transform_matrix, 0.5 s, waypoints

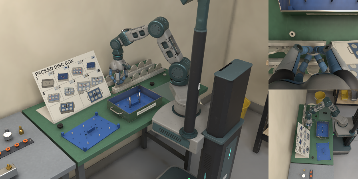R 569 9 68, 0 0 -100, 76 65 0, 12, tips 0 -14 157, 14 0 158, 0 17 157, -17 0 157. Base. Camera -650 1221 1022, 57 -64 -51, -74 -67 0
matrix: -0.646 0.764 0.001 0.569 0.764 0.646 -0.001 0.009 -0.001 0.000 -1.000 0.068; gripper: 0.012; thumb: 0.000 -0.014 0.157; index: 0.014 0.000 0.158; middle: 0.000 0.017 0.157; ring: -0.017 0.000 0.157
base: 0.000 0.000 0.000

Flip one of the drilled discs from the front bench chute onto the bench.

matrix: -0.648 0.762 -0.006 0.568 0.762 0.648 0.004 0.002 0.007 -0.002 -1.000 0.098; gripper: 0.000; thumb: 0.000 -0.003 0.151; index: -0.002 0.000 0.147; middle: 0.000 -0.001 0.148; ring: 0.000 0.000 0.147
